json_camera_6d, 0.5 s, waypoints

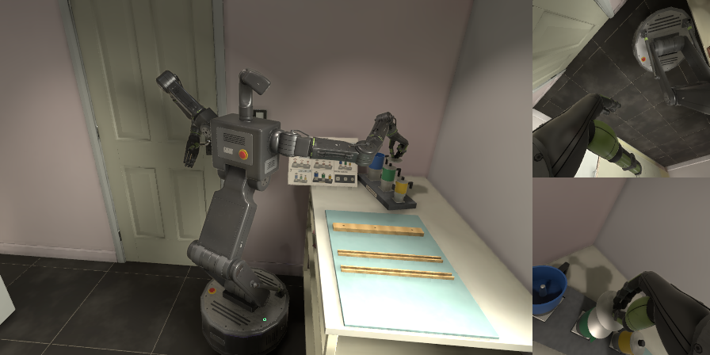R 671 -114 1614, -2 90 43, 99 -4 13, 6, tips 16 36 124, 23 57 126, 6 56 124, -10 43 56, -22 42 51. L -415 -108 1693, -17 66 -73, 12 -72 -68, 96, tips 15 12 123, 21 -106 124, 4 -106 125, -13 -107 122, -28 -104 102. Base. Camera 785, 2 -91 -42
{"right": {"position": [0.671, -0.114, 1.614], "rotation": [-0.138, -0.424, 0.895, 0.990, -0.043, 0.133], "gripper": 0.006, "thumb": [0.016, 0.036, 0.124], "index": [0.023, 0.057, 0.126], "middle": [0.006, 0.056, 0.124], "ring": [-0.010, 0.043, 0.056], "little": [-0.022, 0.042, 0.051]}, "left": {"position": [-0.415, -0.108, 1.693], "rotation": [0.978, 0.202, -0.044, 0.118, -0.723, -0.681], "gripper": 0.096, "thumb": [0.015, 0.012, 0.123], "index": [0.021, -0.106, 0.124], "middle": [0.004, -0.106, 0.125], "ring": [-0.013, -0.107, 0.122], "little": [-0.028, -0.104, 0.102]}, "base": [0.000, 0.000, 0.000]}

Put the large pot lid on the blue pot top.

{"right": {"position": [0.670, -0.115, 1.613], "rotation": [-0.150, -0.421, 0.895, 0.989, -0.049, 0.142], "gripper": 0.000, "thumb": [0.018, 0.043, 0.122], "index": [0.022, 0.049, 0.122], "middle": [0.006, 0.055, 0.123], "ring": [-0.010, 0.043, 0.056], "little": [-0.022, 0.042, 0.051]}, "left": {"position": [-0.416, -0.107, 1.694], "rotation": [0.978, 0.202, -0.045, 0.118, -0.722, -0.681], "gripper": 0.096, "thumb": [0.015, 0.012, 0.123], "index": [0.021, -0.106, 0.124], "middle": [0.004, -0.106, 0.125], "ring": [-0.013, -0.107, 0.122], "little": [-0.028, -0.104, 0.102]}, "base": [0.020, 0.030, 0.134]}
